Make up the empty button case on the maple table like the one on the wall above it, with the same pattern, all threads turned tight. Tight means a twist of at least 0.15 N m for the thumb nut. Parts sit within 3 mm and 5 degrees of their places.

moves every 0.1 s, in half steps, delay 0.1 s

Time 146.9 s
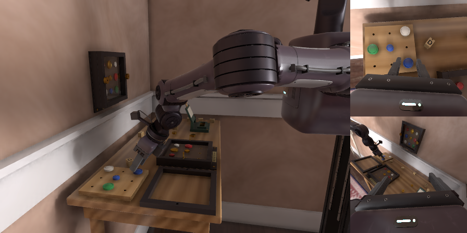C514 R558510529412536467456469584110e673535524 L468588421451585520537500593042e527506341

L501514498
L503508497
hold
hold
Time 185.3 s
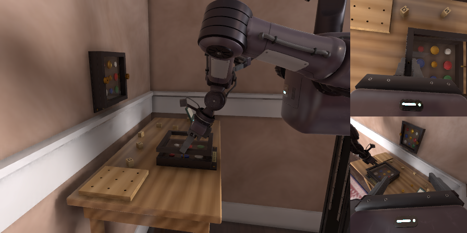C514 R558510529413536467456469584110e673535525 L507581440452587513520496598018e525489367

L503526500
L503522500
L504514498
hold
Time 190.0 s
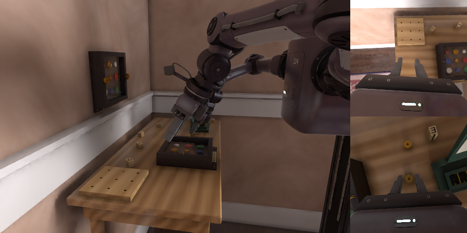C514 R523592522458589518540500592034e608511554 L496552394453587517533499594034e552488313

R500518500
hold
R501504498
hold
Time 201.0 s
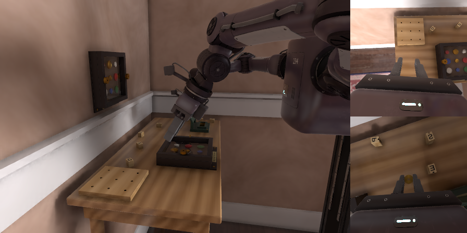C514 R499584533456588520541500591023e595509551 L496552394453587517533499594034e552488313

R529456420500482500500
R535478401500478500500e493482496
R537496395500478500500
R539502393500478500500
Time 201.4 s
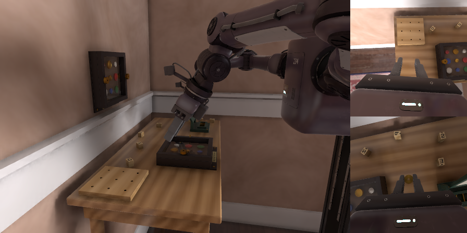C514 R506575515454588513529500596023e596505551 L496552394453587517533499594034e552488313

R539502393500476500500
R538504401500478500500
R532510414498480499500
R521522442498486499500
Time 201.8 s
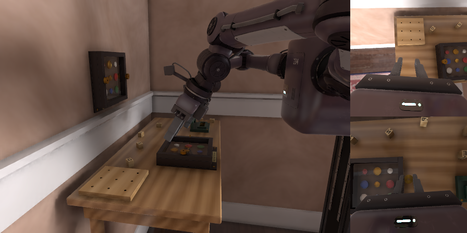C514 R514575493452588506512500599023e590505549 L496552394453587517533499594034e552488313

R512528471500494500500
R505520491 L502502501
hold
R502502501
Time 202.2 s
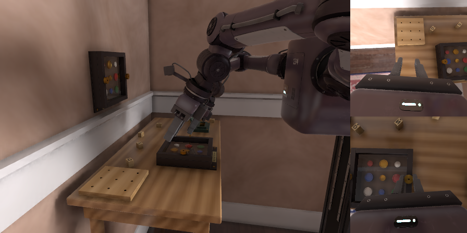C514 R516580487452588504508500600023e586506547 L496552394453587517533499594034e552488313

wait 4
R502502501
hold
hold
hold
R501504498
R503508497
R503510497e497490497
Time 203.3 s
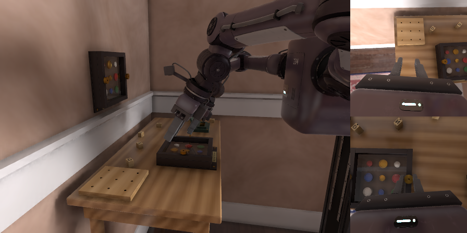C514 R516580487452588504508500600023e586506547 L496552394453587517533499594034e552488313

R501512498
R500512500
R503512500
R503508500
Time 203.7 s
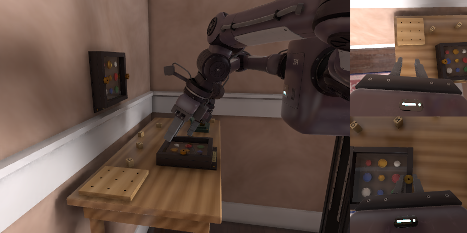C514 R516582487452588504508500600023e585506547 L496552394453587517533499594034e552488313

hold
hold
R500504500500500500510 L505508515500492494500
L510514535499484489500
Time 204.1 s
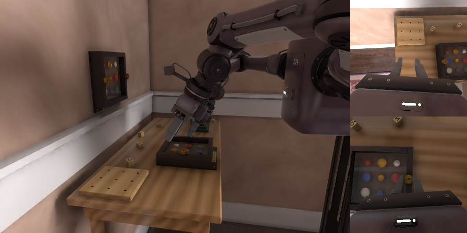C514 R516583487452588504508500600023e585506547 L496553394453587517532499595034e552488313

L514520551500478484500e452454575
L517526560501472480500e454444587
L518526562501470477500e459448594
L519526564501470477500e468456596
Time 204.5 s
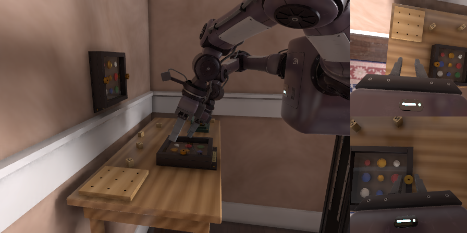C514 R516583487452588504508500600033e585506547 L499557406463593509514496599034e542480327

L520524562500470479500e470472590
R503500500498500499500 L520524562500470479500e470492585
R501502498499500486500 L519526564501470477500e474498583
R501506498498498475500 L519524564503470479500e485492582
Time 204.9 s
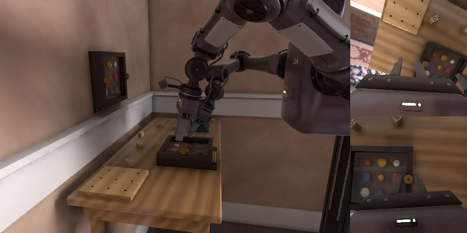C514 R516583487454589503508500600033e585506547 L503562420478598502490496599034e534475347

R503506497498498469500 L518524562503470479500e486500578
R507506498497500466500e461476475 L518528562503470479500e484514574
R507504498497500466500e459466471 L517544554501474480500e482528564
R504504498499500467500e461464469 L515558544500480484500
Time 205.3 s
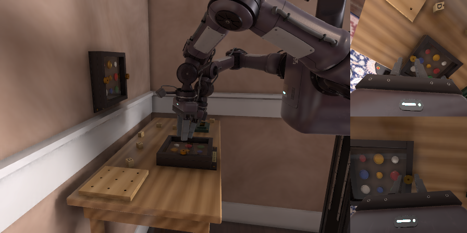C514 R517584487477597501507500600033e578503543 L506568435494600500467498594034e530476365

R504502498499500467500e461466466 L510554525501488493500
R504502498499500470500e462466462 L505542507501496498500
R503500497499500483500 L501524498
R503500497500500494500
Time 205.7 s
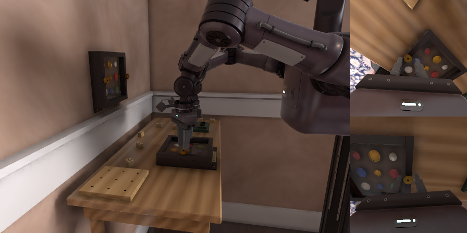C514 R517585487499600500507500600033e570497536 L508579440500600500460500592034e527483372

hold
hold
R501502498500456500500e498468490 L503510497500484500500
R501502498500410500500 L504520495500468500500
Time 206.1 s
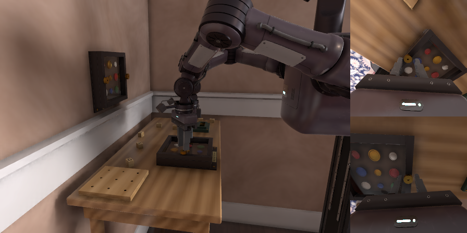C514 R517585487500600500503500600033e569496535 L508579440500600500458500591034e527484372

R501500498500394500500 L504522495500462500500
R501502498500392500500e499474489 L501520496500460500500
R501500498499392502500 L501516498500462500500
R501500498500392500500 L501512498502458501500
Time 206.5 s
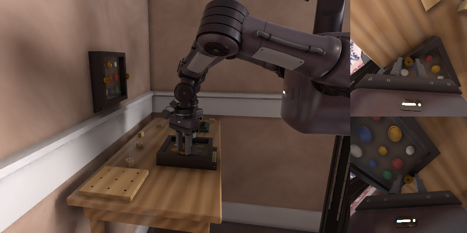C514 R517585487500600500430500572033e569490533 L508583439500600500434500575034e525488372

R503502500500392500500 L503508497502436501500
R500502497500392500500 L503504497500414500500e500498500
R501502498500394500500 L501502498500404500500e502492504
R501500498499402502500 L501500498500402500500e503490503
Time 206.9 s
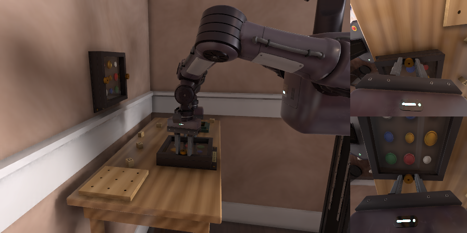C514 R517585487500600500400500498033e569486531 L508584439500600500405500531034e524491371

R503500500500438500500e503492497 L501502498501402498500e500498500
R501500498502478501500 L501500498500402500500e502496501
R501502498500496500500 L501502498500400500500e502494501
R501502498500500500500 L501502498500408500500
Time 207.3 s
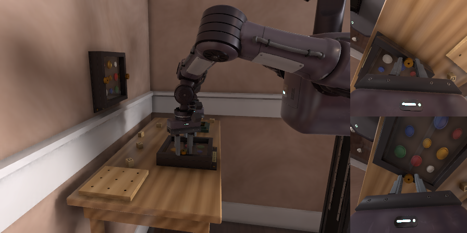C514 R517585487500600500408500461033e569485530 L508584439500600500409500458034e524491371

L501502498500444500500
L503502497500480500500
hold
hold
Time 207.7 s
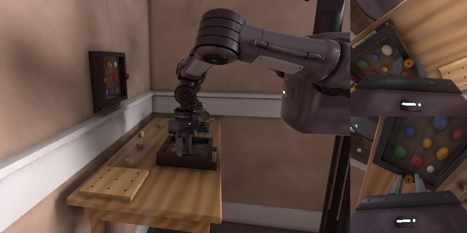C514 R517585487500600500408500461033e569485530 L508585439500600500429500429034e524492371

hold
hold
R503500497
hold
L501500498
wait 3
R501502498500500500468 L501502498500500500466
hold
hold
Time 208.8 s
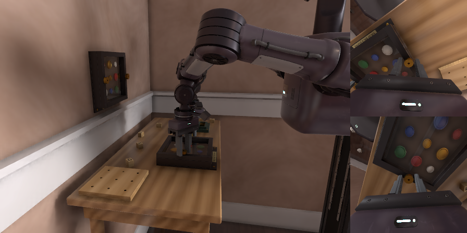C514 R517585487500600500408500461033e569485530 L508584439500600500429500429034e524492371

hold
hold
R503500497
hold
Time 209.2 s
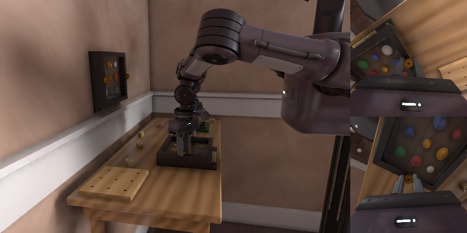C514 R517585487500600500408500461024e569485530 L508585439500600500429500429024e524492371

hold
R503500497500524500500 L501502498502524501500
R503500497500564500500 L501502498502564501500
R503500497500594500500 L501502498500594500500e509468511
R503500497500604500500 L501502498500602500500
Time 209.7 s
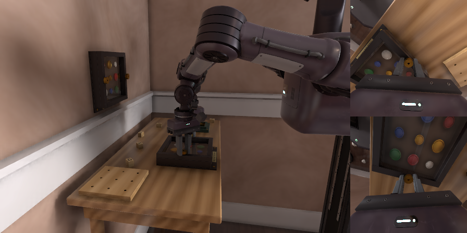C514 R517585487500600500400500492024e569486531 L508585439500600500411500455024e524491371

R503500497500604500500 L503502500500604500500
R503500497500604500500 L503502500500604500500e512468513
R501500498500606500500e499508502 L503502500500604500500
R501500498500606500500 L503502500500604500500
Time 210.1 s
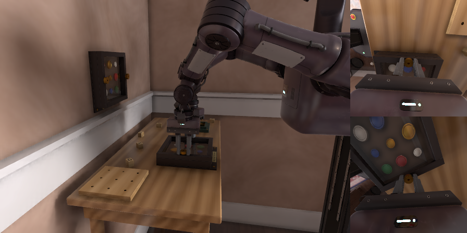C514 R517585487500600500424500565024e569491533 L508585439500600500405500532024e526485374

R501500498500604500500e498498499 L504502498500604500500
R501500498500604500500e498492496 L504502498500602500500
R501500498500604500500 L504502498500602500500
R501500498500604500500e498494496 L504502498500604500500e520466517
